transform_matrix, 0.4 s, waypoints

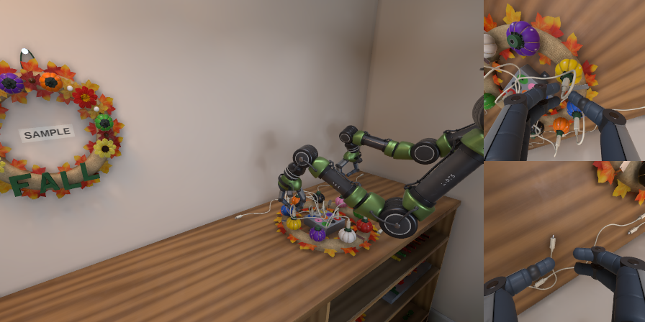R 716 -86 101, 12 26 -96, 34 90 28, 24, tips 0 -21 129, 12 20 130, -12 20 130. L 580 421 130, 2 -24 -97, 74 66 -15, 11, tips 0 14 144, 12 -15 146, -12 -13 146. Base. Camera -89 1071 630, 81 -50 -31, -53 -85 -3
right matrix: -0.935 0.336 0.118 0.716 0.355 0.898 0.259 -0.086 -0.019 0.284 -0.959 0.101; gripper: 0.024; thumb: 0.000 -0.021 0.129; index: 0.012 0.020 0.130; middle: -0.012 0.020 0.130
left matrix: -0.674 0.739 0.018 0.580 0.715 0.658 -0.235 0.421 -0.186 -0.146 -0.972 0.130; gripper: 0.011; thumb: 0.000 0.014 0.144; index: 0.012 -0.015 0.146; middle: -0.012 -0.013 0.146
base: 0.000 0.000 0.000

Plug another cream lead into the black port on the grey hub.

right matrix: -0.939 0.302 0.165 0.716 0.337 0.902 0.269 -0.086 -0.067 0.308 -0.949 0.107; index: 0.012 0.019 0.130; middle: -0.012 0.019 0.130
left matrix: -0.674 0.738 0.017 0.581 0.714 0.657 -0.240 0.384 -0.188 -0.149 -0.971 0.176; gripper: 0.030; thumb: 0.000 0.025 0.145; index: 0.012 -0.023 0.147; middle: -0.012 -0.022 0.147
